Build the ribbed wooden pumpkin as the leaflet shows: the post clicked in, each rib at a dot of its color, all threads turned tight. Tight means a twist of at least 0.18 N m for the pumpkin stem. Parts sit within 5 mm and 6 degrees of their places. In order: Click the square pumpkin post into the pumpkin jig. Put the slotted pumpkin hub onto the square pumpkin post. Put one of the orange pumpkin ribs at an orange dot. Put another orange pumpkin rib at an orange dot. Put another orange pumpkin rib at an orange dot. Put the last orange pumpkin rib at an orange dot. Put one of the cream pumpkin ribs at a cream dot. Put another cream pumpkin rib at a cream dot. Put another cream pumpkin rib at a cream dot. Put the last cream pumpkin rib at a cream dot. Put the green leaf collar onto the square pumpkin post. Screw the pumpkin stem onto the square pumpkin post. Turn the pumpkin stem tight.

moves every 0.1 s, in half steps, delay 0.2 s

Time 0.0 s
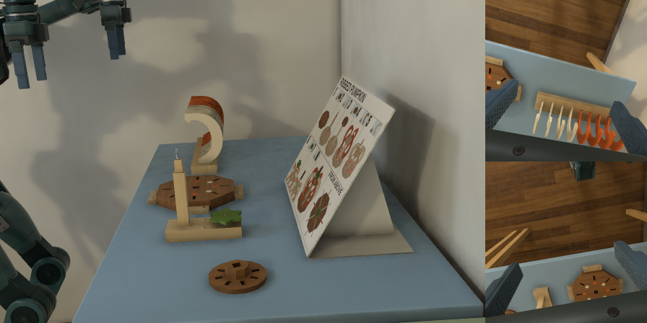C517 R387538539500600499494501600110e337475483 L417532615501600500494500600110e384492681

hold
B501499500
B505495499
B511489499
B517483498
B521478497
B525474496
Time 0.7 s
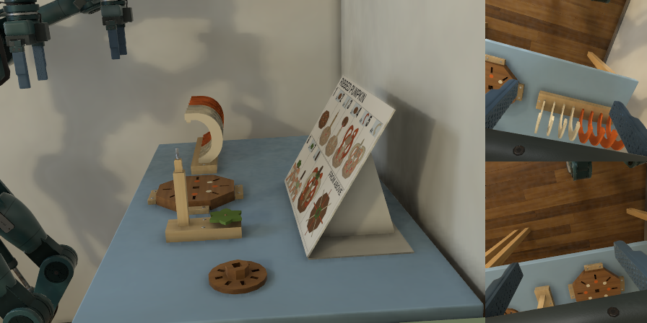C517 R390537536500600499495501600110e340475480 L420532612501600499494501600110e388492677

B529470496
B532467496
B535464496
B536463496
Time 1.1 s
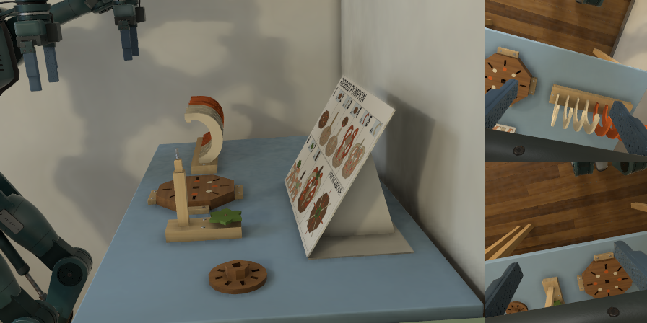C517 R401537524500600499496501600110e351475467 L432532600501600499495501600110e401492664

B537463495
B537463495
B535464495
B533465496
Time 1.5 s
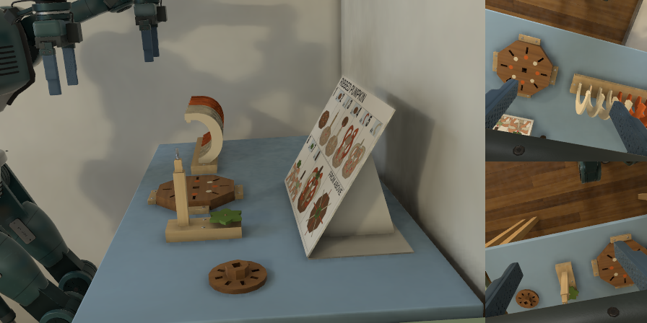C517 R416538508500600499497501600110e366475452 L448532583501600500497500600110e419492648

B531468496
B528472496
B524476497
B519480498
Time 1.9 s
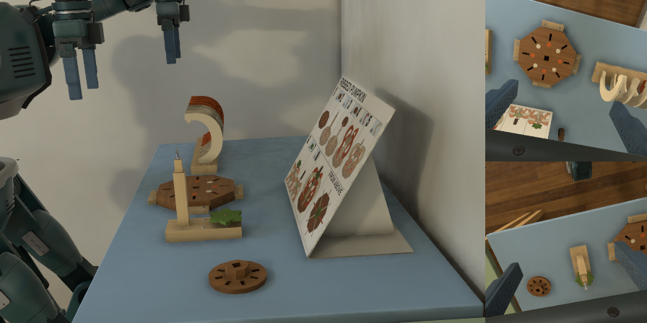C517 R430538493500600499498501600110e378475438 L463532567501600500498500600110e433492633

B514485498
B509491499
hold
hold
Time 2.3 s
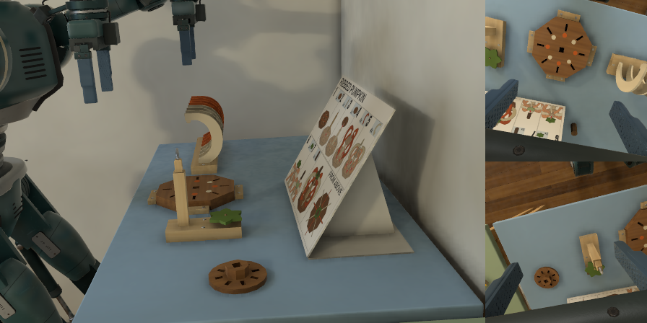C517 R437538484500600499499501600110e384475431 L470532559500600500499500600110e440492626

hold
hold
hold
hold
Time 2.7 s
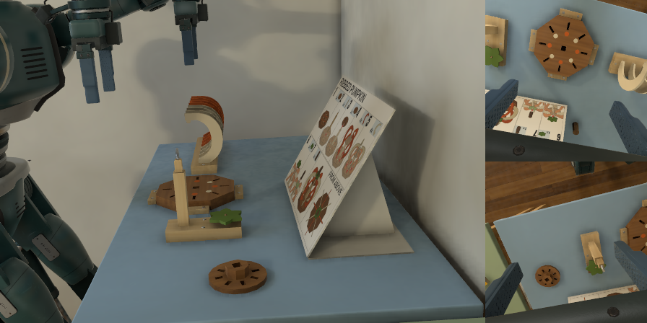C517 R437537484500600499499501600110e384475431 L471532559501600499499501600110e440492626

hold
hold
R501500497
R502498495502502499500
R503498489502506499500
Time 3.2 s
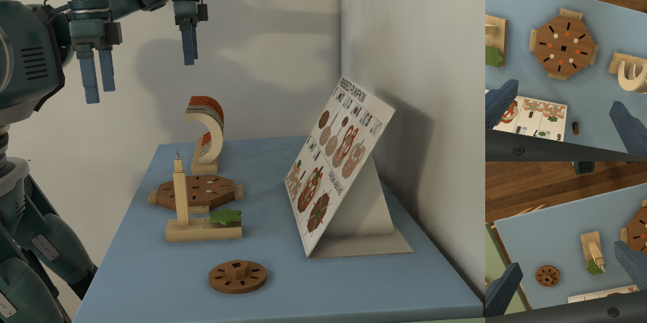C517 R438538484500600499499501600110e384475431 L471532559501600500499501600110e440492626

R502498483504510498500e484510490
R503496476505512497500e476514488
R505496470506514495500e471520483
R506498468507514496500e472526481
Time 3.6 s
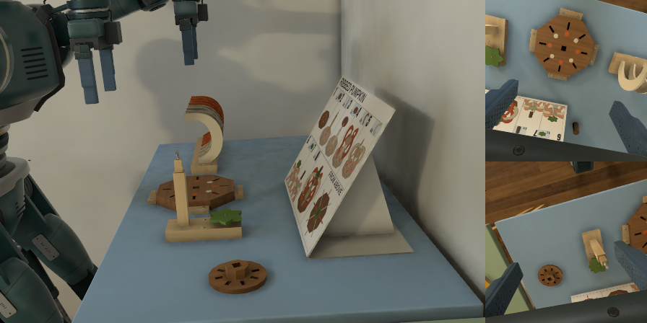C517 R438537481501600501504498600110e381477429 L471532559501600499499501600110e440492626

R505500466509516495500e471532479
R504502464512518496500e470540477
R504504464513518495500e470546477
R505508466514518497500e475552477
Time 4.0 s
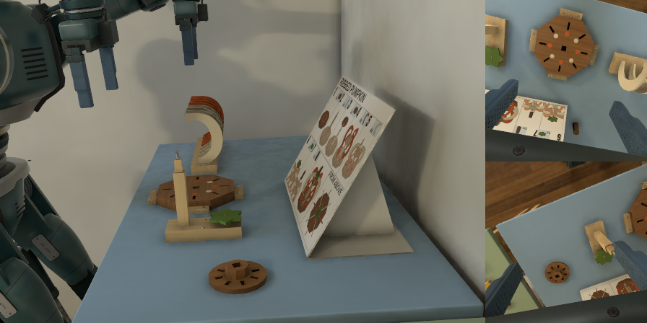C517 R439537474505600507515492598110e375484424 L471532559501600499499501600110e440492626

R505514470515516499500e480556479
R508518476517514498500e485560481
R510522484518512500500e493566481
R512526492519510502500e503568485
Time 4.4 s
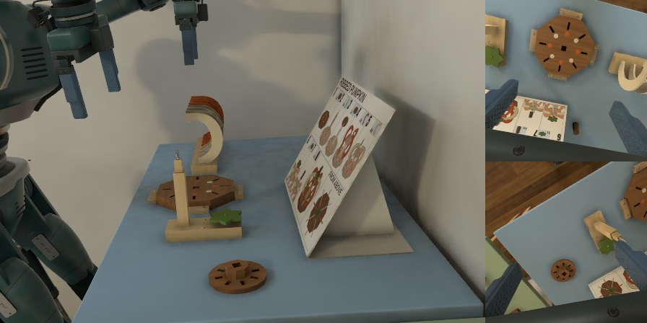C517 R440539467509598518527480594110e370497420 L471532559501600499499501600110e440492626

R516530501519506502500e514572488
R522530511517502502500e525568492
R523530522515498503500
R525528530513496504500e546562501 Le500502500
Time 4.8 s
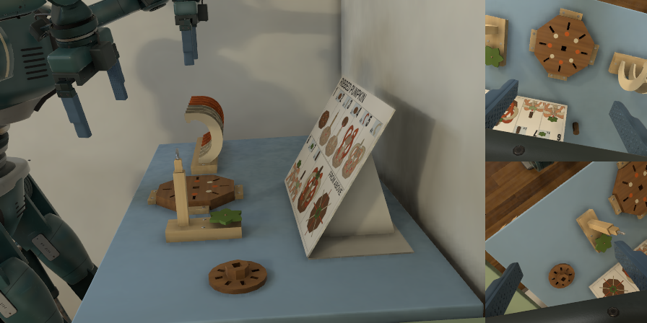C517 R443544466510595530533469589110e371508417 L471532559501600499499501600110e440492626

R529524539511492503500e555556503
R532520549506488503500e565544509
R530520554502486504500e574534516
R530514554499484503500e570522518
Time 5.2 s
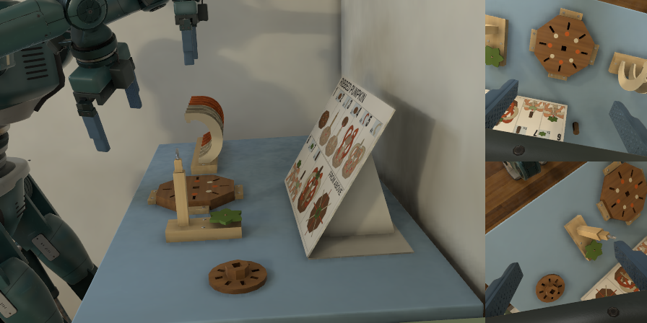C517 R449550473505591540531460586110e384523418 L471532559501600500499501600110e441493626

R528510555496482502500e575510524
R528506553491482500500e575500527
R526502550487482500500e570486527
R524498546484484499500e567476529
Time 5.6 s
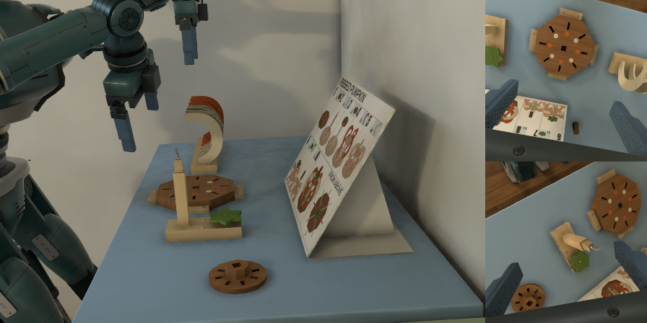C517 R455553485498592539521462590110e400526423 L471532559501600500499500600110e441492626

R521496541483484498500e560472530
R521496536480486497500e557468531
R520494530479488495500e550466531
R516492523479490495500e540464529 Le499496503
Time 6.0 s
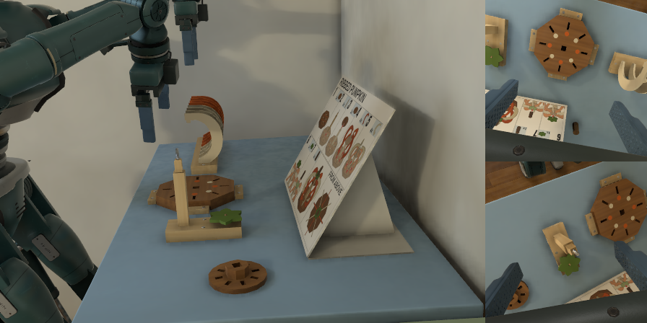C517 R460553494495596527509473596110e414520430 L471532559501600500499500600110e441493626

R514492518479490495500e534462527
R515492512482492496500e529466526
R514490511484494495500e523468522
R510492506487496496500e516470519
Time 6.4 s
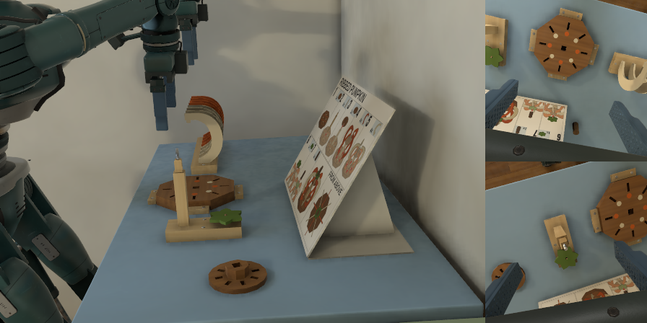C517 R464552499497599512501488599110e421512436 L471532559501600500499500600110e440492626

R509492504487496496500e512472514
R505494502489498497500e507480510
R505496502
hold
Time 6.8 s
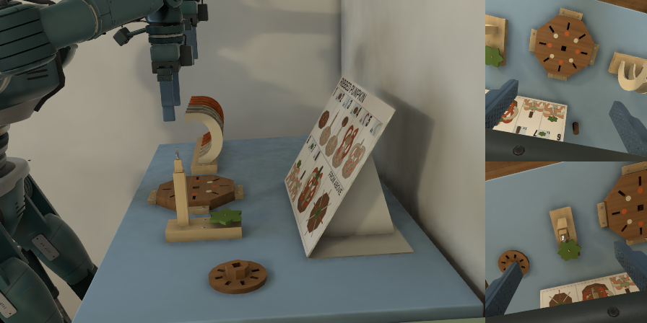C517 R466550500499600502498498600110e424507439 L471532559501600500499500600110e440492626

hold
hold
R498518501500500500460 L498506519500498500500
R499538498499500498460 L498512539500494500500
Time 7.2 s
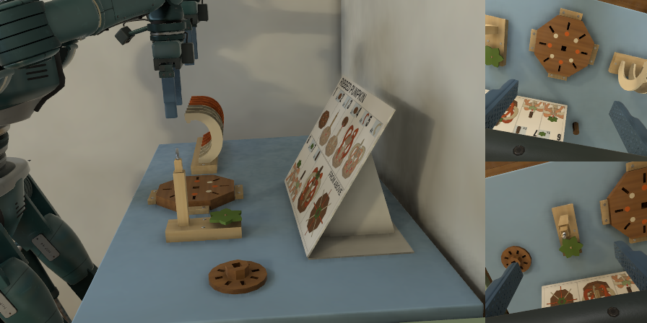C517 R466550500500600500498500600110e425507440 L471532559501600500499500600110e440492626

R499566498499500498460 L499522568500490500500
R502588499500500500460 L497528589500488500500
R502604499500500500460 L497532603500486500500
R500606500 L496534606501486502500
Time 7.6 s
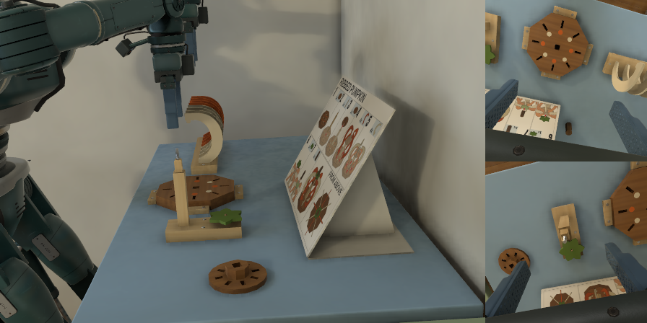C517 R466560500501600500498500600081e424512439 L470535569501600500494501600110e437495638

R499594498e500530500 L494534607501486502500e455522584
R499576498500502500500 L495534608501484502500e449518580
R500554500 L495532608500484500500
R500536500 L494532607500486500500
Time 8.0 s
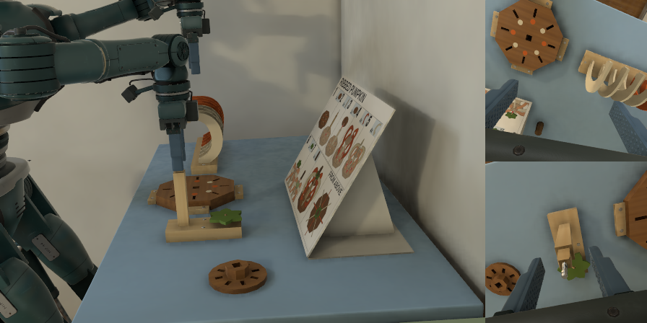C517 R466581500500600499498501600046e424519439 L469543592500600499483501599110e428500657

R500520500 L495534608503486501500
R502506499499500498500 L496534606501484502500
L496534606500484500500
L497532607500484500500
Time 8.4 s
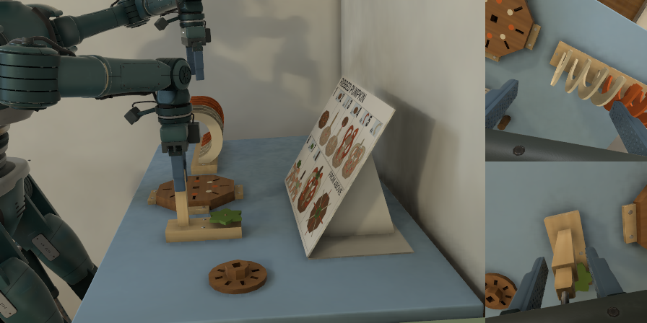C517 R466588500500600499498501600046e425521439 L468550615500600500472500596110e415507670

L496532606503486501500
L497530598503486501500
L497524576500490500500
L497516551500492500500
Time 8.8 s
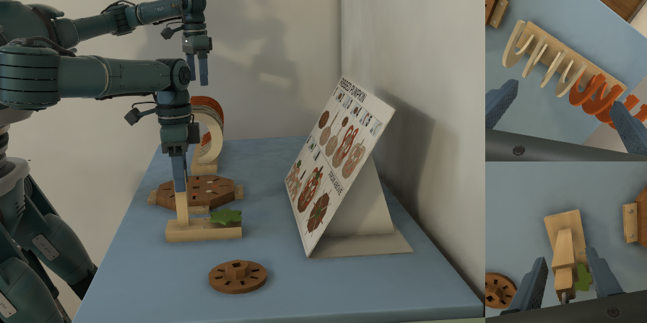C517 R466588500501600499498501600046e425521439 L467557637500600500462500592110e403512679

L498508526
R500500500
hold
hold
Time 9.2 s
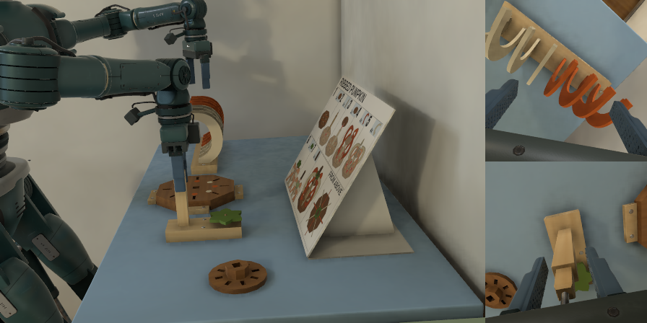C517 R466588499501600499498501600046e425521439 L466560647500600500457500590110e399513680

R498500501500500500460
R497500499501500502460
R497502499501500502460
R500502500500500500467
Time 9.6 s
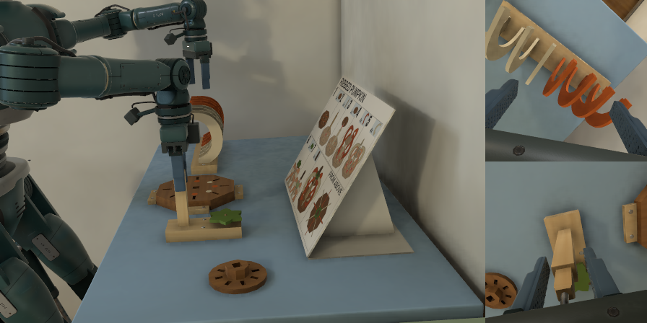C517 R466587500500600499498501600033e425521439 L466560647500600500457500590110e399513680

R500500500
R500498500
R500486500
R500472500
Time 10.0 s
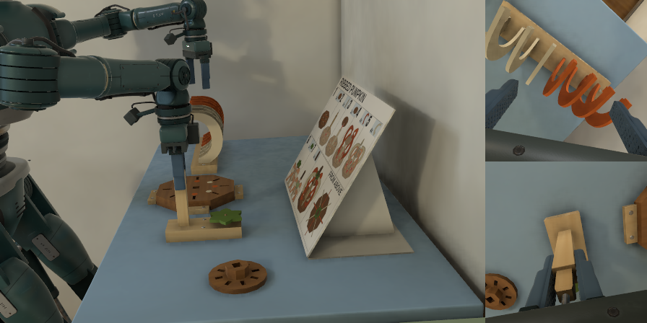C517 R466588499500600499498501600021e425521439 L466560646500600500457500590110e399513680

R500458504
R500452518
R502460551
R503474584
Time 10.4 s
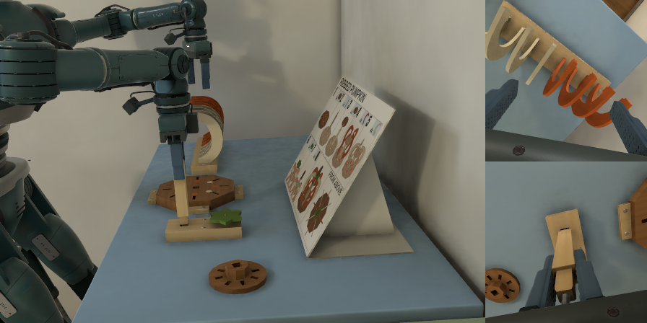C517 R466580501501600499498501600021e425518439 L466560646500600500457500590110e399513680

R502488605
R502492609
R502494609
R502494609
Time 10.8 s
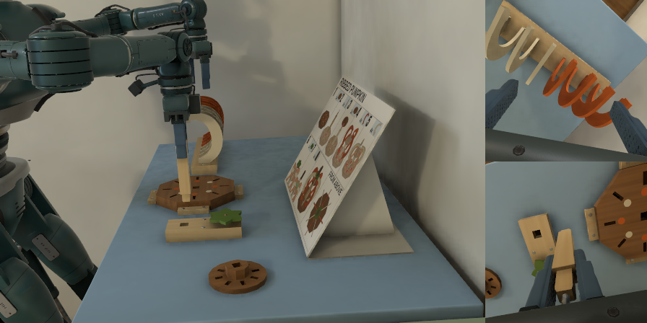C517 R466576521500600499498501600021e436517453 L466560646500600500457500590110e399513680

R502496609
R503498606e534494597
R503510593
R501522572
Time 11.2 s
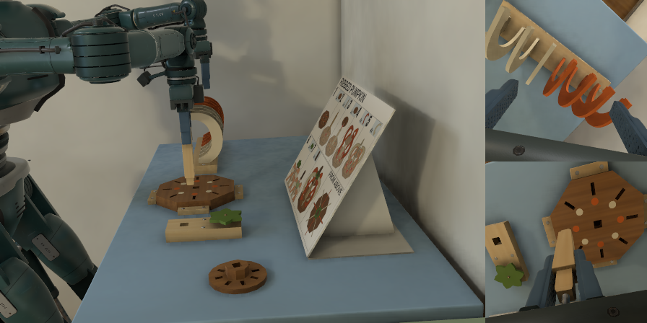C517 R467575544500600499498501600021e445517474 L466560646500600500457500590110e399513680

R501528540
R502526517500502500500
R502514504 L500500500
hold
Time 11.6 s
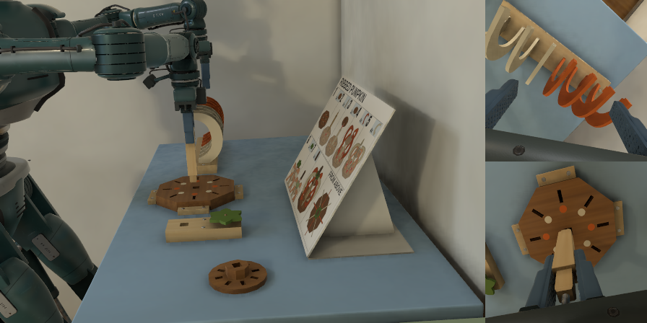C517 R467580554500600499499501600021e447519483 L466560646500600500457500590110e399513680

hold
R500502500
R502504499
R503508501
R503510501502500499500
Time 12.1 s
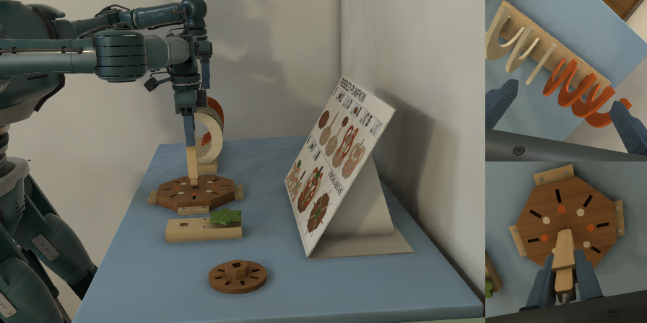C517 R467581554501600499499501600021e447520484 L466560647500600500457500590110e399513680

R503510501
R502510499
R501510502
R501510502
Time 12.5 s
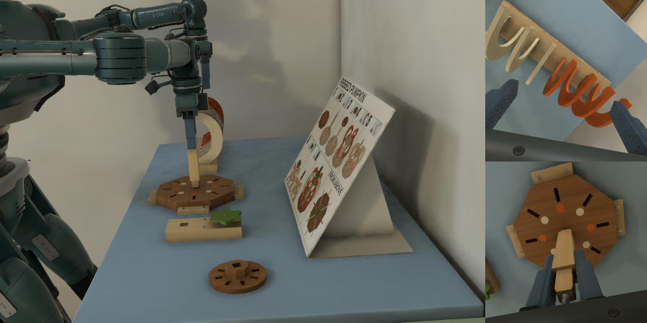C517 R468583555501600500499500600021e447521483 L466560647500600500457500590110e399513680

R500510500
R500510500
R500510500
R500510500
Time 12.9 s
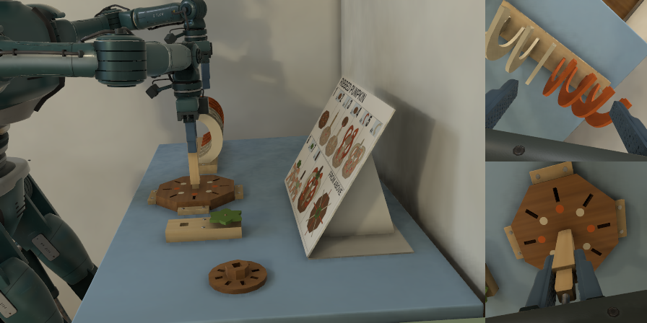C517 R468585555501600500499500600021e447522484 L466560647500600500457500590110e399513680

R500510500
R500512500
R500512500
R500514500
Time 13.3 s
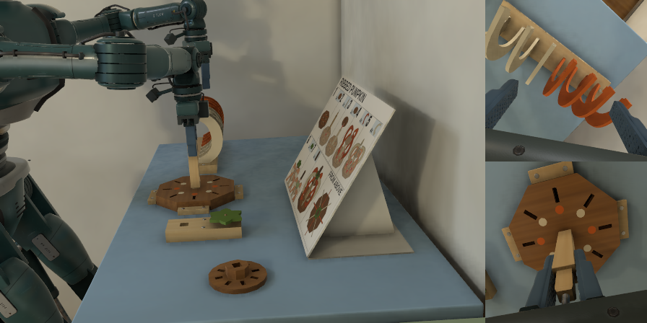C517 R468587555501600500499500600021e447523484 L466560647500600500457500590110e399513680

R500518500
R502524499
R502526499
R500526500
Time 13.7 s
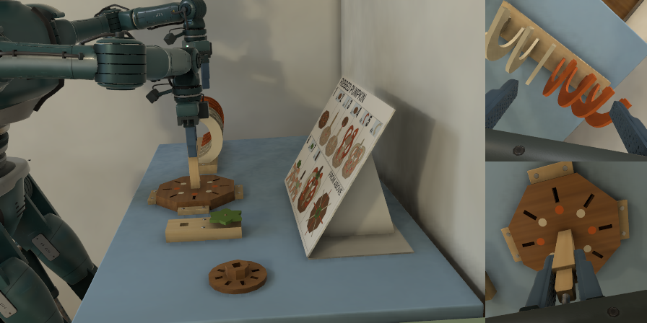C517 R468588555501600499499501600021e447523484 L466559646500600500457500590110e399513680

hold
R500522500
R500518500
R500514500
R500510500
R500506500
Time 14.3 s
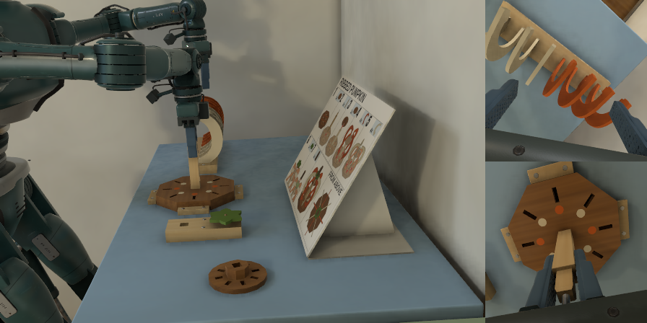C517 R468588555501600500499500600021e447523484 L466560646500600500457500590110e399513680

R500502500
hold
hold
R500502500500500500539
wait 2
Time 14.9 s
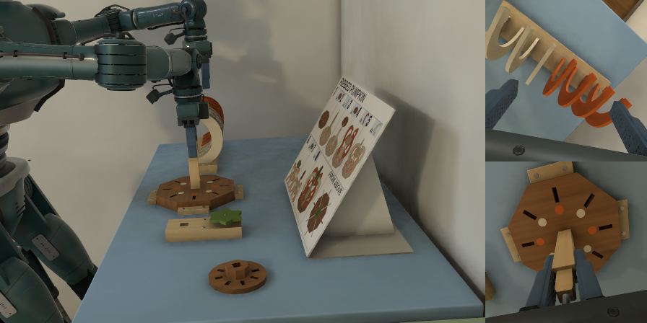C517 R468588555501600500499500600021e447523484 L466560647500600500457500590110e399513680

hold
hold
hold
hold
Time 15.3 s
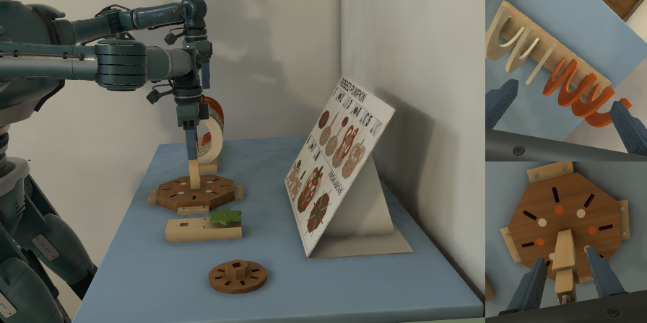C517 R468588555501600500499500600057e447524484 L466560647500600500457500590110e399513680

hold
R500490500
R500472500
R500444500
R497418499
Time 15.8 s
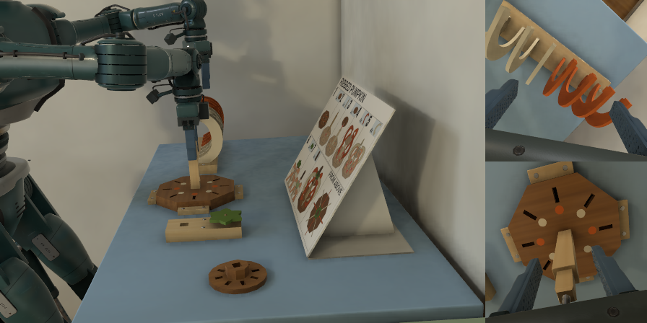C517 R468586555501600500499500600060e447522484 L466560647500600500457500590110e399513680

R500400491
R505396479500502500500
R510426454500506500500
R519474423500510500500
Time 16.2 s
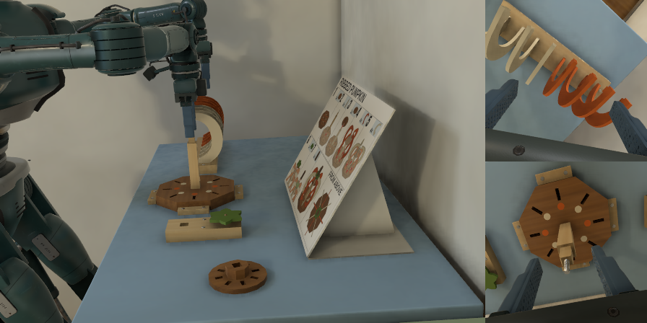C517 R468568554501600500499500600060e447512481 L466560647500600500457500590110e399513680

R525514399498514501500
R526532394498516501500
R526536397500516500500
R526536397500516500500
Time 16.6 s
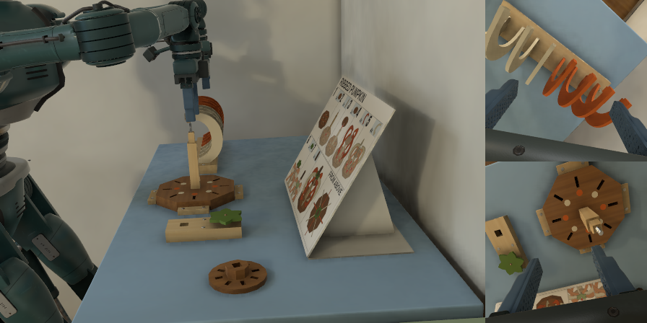C517 R472564537501600500508500600060e443513466 L466560646500600500457500590110e399513680

R525536395500516500500
R526536397500514500500e462510439
R526536397500514500500 Le500494500
R527534396500516500500
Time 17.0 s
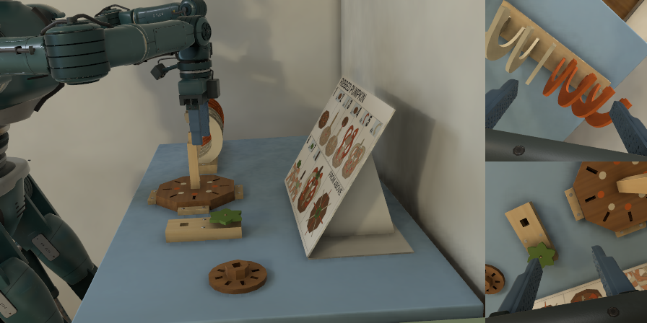C517 R477572515501600500519500598060e435517451 L466560647500600500457500590110e399513680

R526534397500516500500
R526536397500516500500
R526534397500514500500
R526536397498514501500
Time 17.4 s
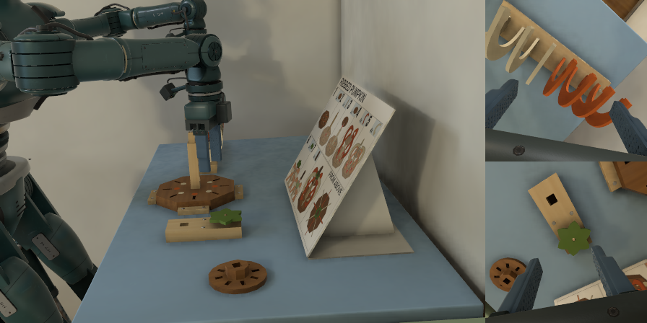C517 R483579493501600500530500595060e427519441 L466560646500600500457500590110e399512680

R526534399499516498500
R528534398499516498500
R526536401500514500500
R521540410500512500500
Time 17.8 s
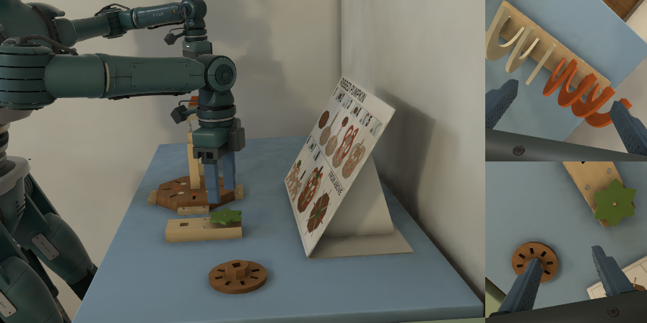C517 R488587470501600500540500591060e422522436 L466560647500600500457500590110e399512680

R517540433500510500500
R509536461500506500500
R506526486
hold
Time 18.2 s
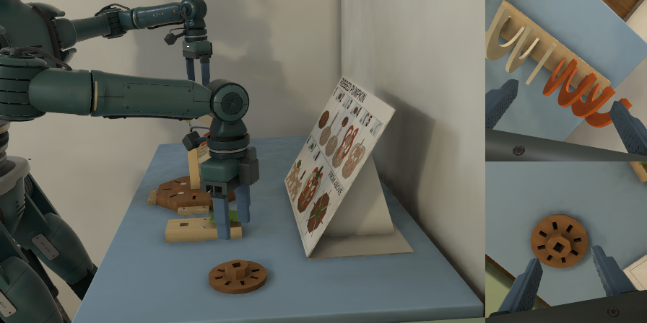C517 R492595453500600500548500588060e421525436 L466560646500600500457500590110e399512680

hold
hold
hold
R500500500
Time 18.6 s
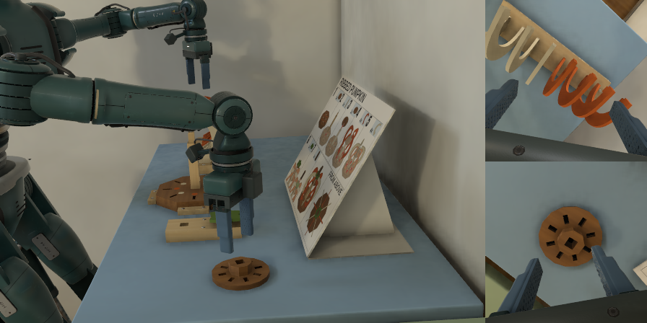C517 R493597452500600500548500588060e422526437 L466560647500600500457500590110e399512680

R501500502499502498500
R507502514
R514504531498506501500
R524512551498508501500
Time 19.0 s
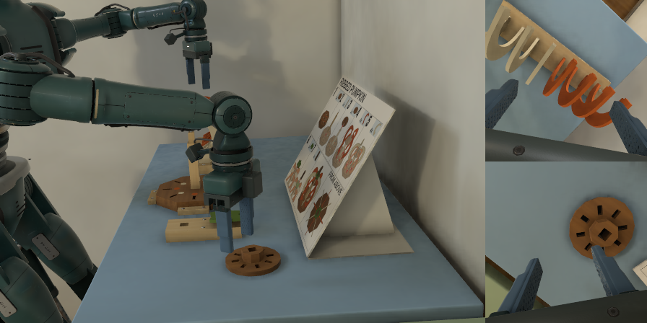C517 R493597453501600499549500587060e422526437 L466560647500600500457500590110e399512680

R529522561498510501500
R520544544
R507562519
R501556502
